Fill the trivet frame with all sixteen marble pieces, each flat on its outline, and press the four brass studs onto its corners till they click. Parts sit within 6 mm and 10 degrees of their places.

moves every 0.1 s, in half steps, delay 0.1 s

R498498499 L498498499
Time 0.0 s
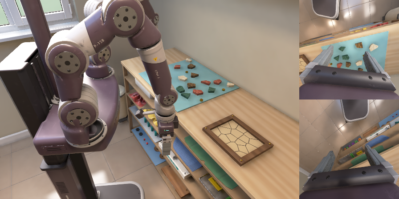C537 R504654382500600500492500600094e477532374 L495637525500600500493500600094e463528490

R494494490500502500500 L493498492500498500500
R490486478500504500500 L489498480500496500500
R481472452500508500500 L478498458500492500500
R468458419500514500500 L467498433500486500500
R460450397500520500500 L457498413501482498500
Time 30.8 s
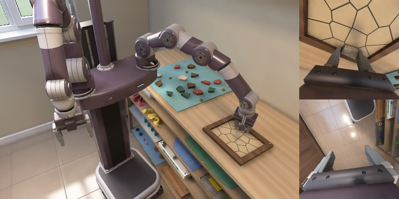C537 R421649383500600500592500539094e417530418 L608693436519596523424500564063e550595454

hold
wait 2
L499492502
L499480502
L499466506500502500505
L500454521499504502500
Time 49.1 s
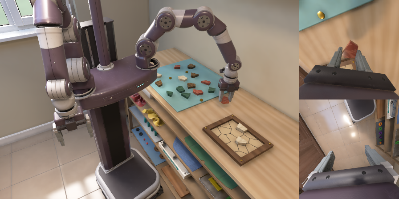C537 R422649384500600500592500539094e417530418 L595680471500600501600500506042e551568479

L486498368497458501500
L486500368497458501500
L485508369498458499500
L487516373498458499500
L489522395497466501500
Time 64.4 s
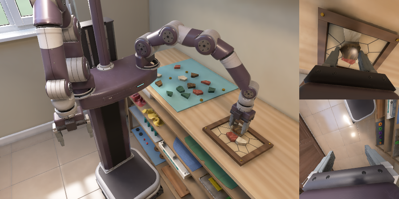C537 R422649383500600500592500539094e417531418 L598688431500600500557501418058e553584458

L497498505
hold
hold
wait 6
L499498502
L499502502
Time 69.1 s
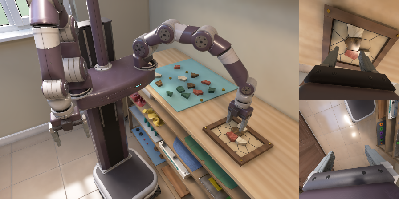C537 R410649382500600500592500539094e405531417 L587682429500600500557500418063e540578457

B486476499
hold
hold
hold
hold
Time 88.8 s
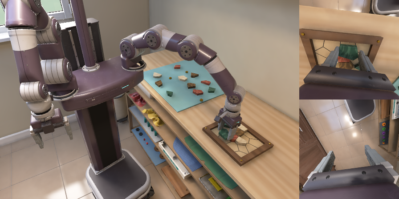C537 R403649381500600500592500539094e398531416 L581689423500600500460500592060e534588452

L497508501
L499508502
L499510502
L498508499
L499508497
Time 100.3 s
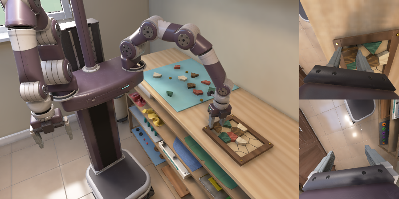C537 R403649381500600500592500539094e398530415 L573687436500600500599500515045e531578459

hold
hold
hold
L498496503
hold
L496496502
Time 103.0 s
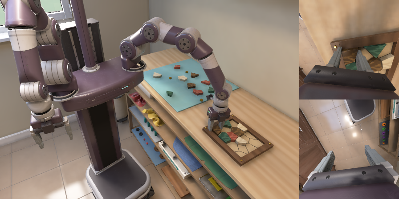C537 R403649381500600500592500539094e398530415 L573693436500600500599500515045e533582459

hold
hold
L497498501500500500515
L496498502500500500505
hold
hold
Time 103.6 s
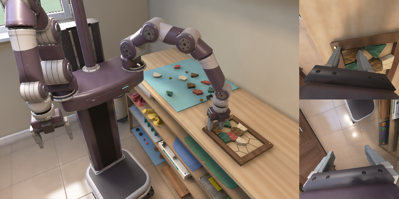C537 R403649381500600500592500539094e398530415 L573693437500600500599500515050e533582459

L500494500
L500482500
L497466505500498500516
L492452518
L486448540500494500500
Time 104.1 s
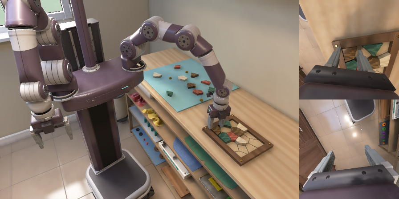C537 R403649381500600500592500539094e398530415 L572685439500600500599500517066e531576460

L476456574500490500500
L469470599499486502500
L462486614499484502500
Re501500498 L459496620502482501500e483472566
L455500619502482501500
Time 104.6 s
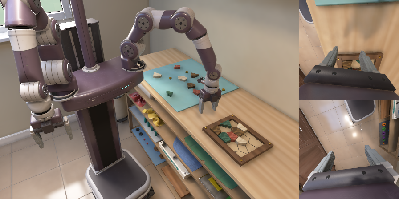C537 R403649381500600500592500539094e398530415 L564680464501600499596500529066e527564476

L452500620502482501500
L450500619502482501500
L448500620502482501500
L446500619502482501500
L445500616502482501500
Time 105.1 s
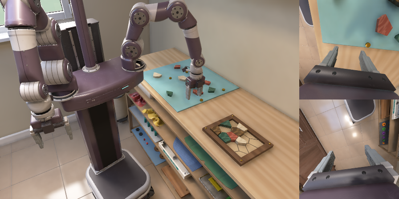C537 R403649381500600500592500539094e398530415 L551680495501600499590500544066e521558495

L443500617503484502500
L441500616503484502500
L437500614503482502500
L437500611502482501500
L437500611502482501500
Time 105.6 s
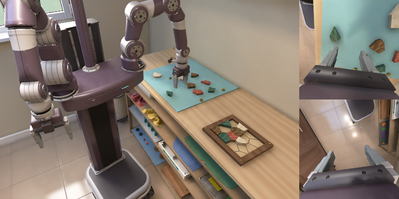C537 R403649381500600500592500539094e398530415 L535680526501600499582500558066e513556515

L435500610503482502500
L434500607503482502500
L433500605503482502500
L432500604503482502500
L431502601503482502500
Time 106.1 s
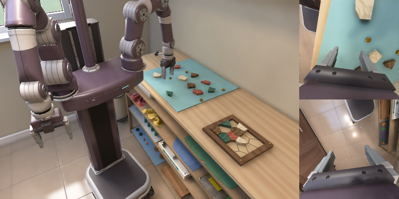C537 R403649381500600500592500539094e398530415 L517680554501600499571500571066e501558533

L432508599503482502500
L435518590502484501500
L448524571502488501500
L462524550503492502500
L481518526503494502500
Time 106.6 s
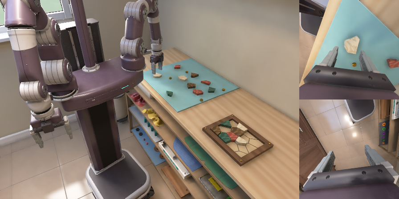C537 R403649382501600500592500539094e398530415 L501686575501600499561500579066e491564547

L495512509
hold
hold
hold
hold
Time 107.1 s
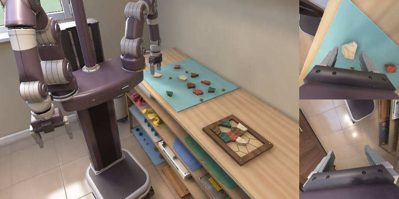C537 R403649382500600500592500539094e398530415 L501687576500600500560500580066e491566548

hold
L499500497
L500500496
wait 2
L502506497
L503514495
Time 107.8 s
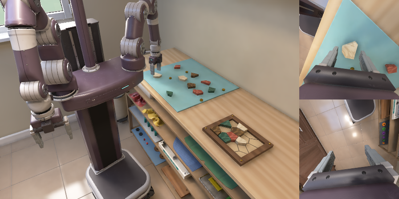C537 R403649382500600500592500539094e398530415 L501687576500600500560500580066e491566548

L502520497
L501522498
L501518498
L499512497
L499506497
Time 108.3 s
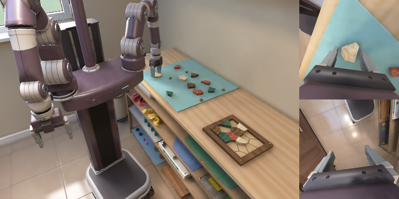C537 R403649382500600500592500539094e398530415 L502693575500600500560500580066e492570550

hold
hold
L500498500500500500479
hold
hold
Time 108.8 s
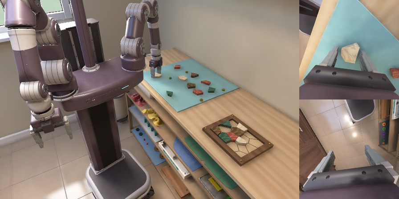C537 R403649382500600500592500539094e398530415 L502693575500600500560500580049e492571550

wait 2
L499498497500500500495
hold
L499496497
L501492498
L501482498
L499474497
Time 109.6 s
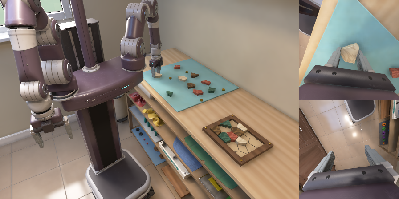C537 R403649382500600500592500539094e398530415 L502691575500600500560500580049e492570549

L499472497
L498476499
L500484500
hold
hold
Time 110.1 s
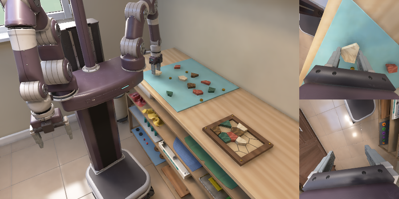C537 R403649382500600500592500539094e398530415 L502687575500600500560500580049e491566547

hold
L506490485
L516482468500498500500
L533474438500496500500
L548472412500496500500
L558474398500496500500
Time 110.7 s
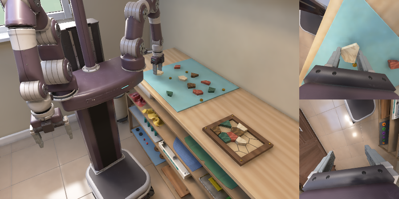C537 R403649382500600500592500539094e398530415 L507683566500600500559500581049e496560539

L563480389498494499500
L564490384497494498500
L563496386497494498500
L563498386498494499500
L563500386498494499500
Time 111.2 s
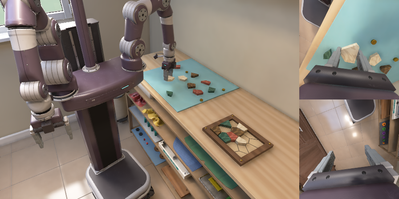C537 R403649381500600500592500539094e398530415 L524680537500600501554499584049e509556521

L564500387497494498500
L564498387497494498500
L563496386497494498500
L563498386497494498500
L564498387497494498500
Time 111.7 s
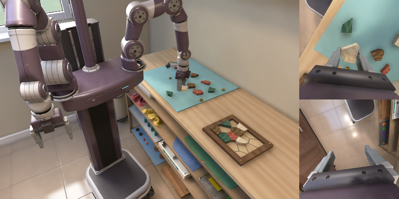C537 R403649381500600500592500539094e398530415 L544680504500600501548499587049e520557500

L563498389497494501500
L563496386497494501500
L562496388497494498500
L563498389497494498500
L564498387498494499500
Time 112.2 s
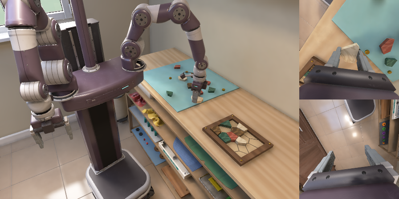C537 R403649381500600500592500539094e398530415 L559680477499600501544499590049e527562481

L564498387498494499500
L564498387497494498500
L563506389497494498500
L561514392498496499500
L551522411498496499500
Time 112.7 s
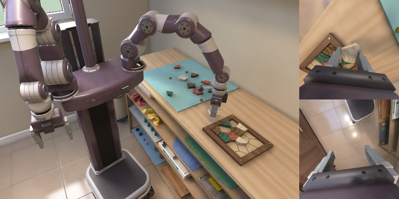C537 R403649381500600500592500539094e398530415 L579682445499600501538500592049e534575465

L538524434498496496500
L521520464
L508514486
L501506498498500499500
hold
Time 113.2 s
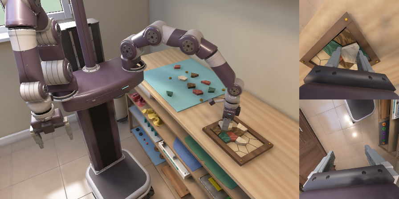C537 R403649381500600500592500539094e398530415 L584687435500600500537500593049e536585460

hold
hold
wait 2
L498496503
hold
hold
